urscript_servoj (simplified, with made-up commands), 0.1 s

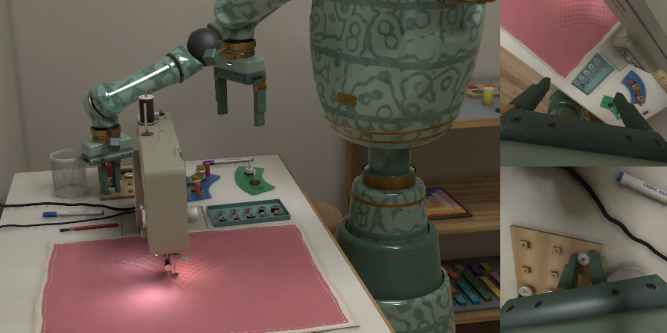R joints 46 27 -32 41 68 -90 -61, 525 -399 21, -1 0 -100, 100 -7 -1, 19. L joints 107 0 -116 90 -97 76 -117, 409 -43 252, 0 0 -100, 0 -100 0, 110. Torso joints 400. Base. Camera 1397 1222 696, -59 -74 -33, -78 63 -2
right: servoj([0.7957, 0.4775, -0.5602, 0.7240, 1.1940, -1.5747, -1.0698])
right: rq_move(211)
left: servoj([1.8705, 0.0011, -2.0243, 1.5763, -1.6976, 1.3328, -2.0499])
left: rq_move(0)
set_torso([0.400])
set_base([0.000, 0.000, 0.0000])

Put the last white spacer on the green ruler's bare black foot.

right: servoj([0.7903, 0.4882, -0.5552, 0.7570, 1.2054, -1.6024, -1.0477])
right: rq_move(218)
set_base([0.000, 0.000, 0.0001])
